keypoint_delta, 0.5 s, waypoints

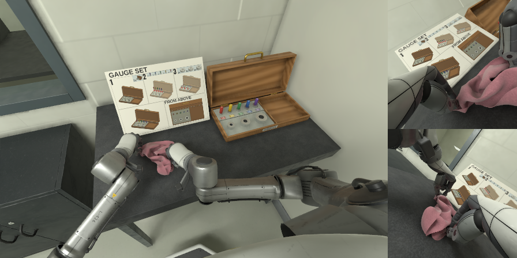R -91 655 380, -24 93 29, -59 -38 71, 0, tips 18 44 133, 17 62 136, 7 47 81, -11 44 72. L -238 653 440, 3 92 38, -7 38 -92, 0, tips 17 -42 134, 17 -61 136, 7 -47 80, -11 -44 71. Base. Head -18 50. Camera 672, 0 77 64, 100 0 0

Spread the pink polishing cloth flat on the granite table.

R506504500504502496498499503t498489504i500500499r500500500 L492506505501502495501499503t499507502i500500500m500500500r500500500 B500500500
